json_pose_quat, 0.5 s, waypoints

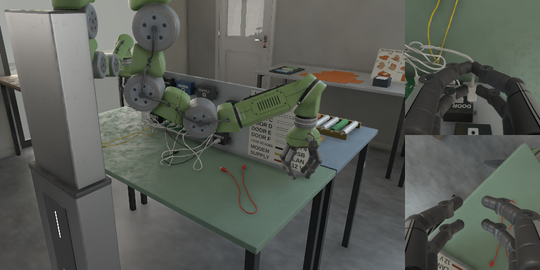R 353 -503 186, 0 0 -100, -72 70 0, 24, tips 19 -20 147, 18 20 147, -18 20 147, -18 -20 147. L 510 529 220, 0 -1 -100, -3 100 -1, 0, tips 18 3 146, 18 -6 146, -18 -12 145, -18 11 145. Base. Camera -513 -865 665, 70 61 -37, 65 -76 0
{"right": {"position": [0.353, -0.503, 0.186], "rotation": [0.002, -0.389, 0.921, -0.001], "gripper": 0.024, "thumb": [0.019, -0.020, 0.147], "index": [0.018, 0.020, 0.147], "middle": [-0.018, 0.020, 0.147], "ring": [-0.018, -0.020, 0.147]}, "left": {"position": [0.510, 0.529, 0.220], "rotation": [0.001, -0.013, 1.000, -0.003], "gripper": 0.000, "thumb": [0.018, 0.003, 0.146], "index": [0.018, -0.006, 0.146], "middle": [-0.018, -0.012, 0.145], "ring": [-0.018, 0.011, 0.145]}, "base": [0.000, 0.000, 0.000]}

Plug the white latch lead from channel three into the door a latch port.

{"right": {"thumb": [0.019, -0.019, 0.146], "index": [0.018, 0.021, 0.147], "middle": [-0.018, 0.021, 0.146], "ring": [-0.018, -0.021, 0.146]}, "left": {"position": [0.559, 0.538, 0.224], "rotation": [0.006, -0.001, 1.000, 0.001], "thumb": [0.019, -0.029, 0.122], "index": [0.018, 0.039, 0.109], "middle": [-0.018, 0.031, 0.113], "ring": [-0.018, -0.032, 0.112]}}
